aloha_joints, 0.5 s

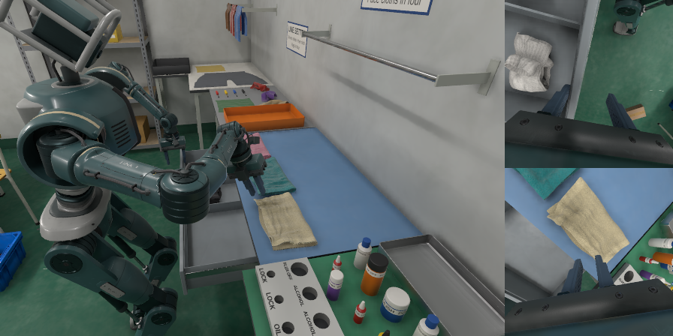R joints 86 40 -90 109 65 -84 11, 499 -151 947, 36 -5 -93, 80 -49 34, 24. L joints 78 98 -124 122 62 -51 -56, 230 427 763, 2 0 -100, -100 1 -2, 67. Torso joints 395. Base. Camera 327 -861 1472, 18 83 -52, 98 -22 0
[1.360, 1.709, -2.157, 2.134, 1.079, -0.883, -0.984, 0.61, 1.499, 0.701, -1.576, 1.910, 1.137, -1.467, 0.189, 0.22, 0.395, 0.000, 0.000, 0.000]

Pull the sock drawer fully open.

[1.384, 1.726, -2.092, 2.152, 1.166, -0.980, -1.015, 0.64, 1.490, 0.678, -1.572, 1.870, 1.141, -1.479, 0.233, 0.63, 0.395, 0.000, 0.000, 0.001]
